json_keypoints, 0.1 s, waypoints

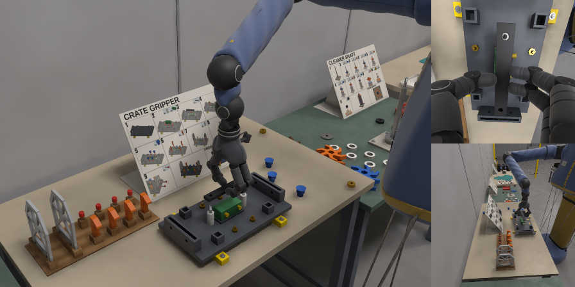R 597 29 129, 0 -2 -100, -96 27 0, 19, tips 0 -22 158, 15 19 160, -15 20 160. Base. Camera 35 977 919, 47 -73 -50, -84 -55 1
{"arm": {"points": [597.3, 31.4, 249.2, 615.8, 23.9, 129.3, 578.3, 34.3, 129.1], "thumb": [0.0, -21.9, 158.2], "index": [15.2, 19.5, 160.1], "middle": [-15.2, 19.5, 159.9]}, "base": [0.0, 0.0, 0.000]}

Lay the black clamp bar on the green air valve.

{"arm": {"points": [597.0, 28.8, 237.6, 608.9, 24.8, 117.7, 585.9, 31.3, 117.5], "thumb": [0.0, -16.0, 155.3], "index": [15.2, 14.0, 157.9], "middle": [-15.2, 14.1, 157.7]}, "base": [0.0, 0.1, 0.001]}
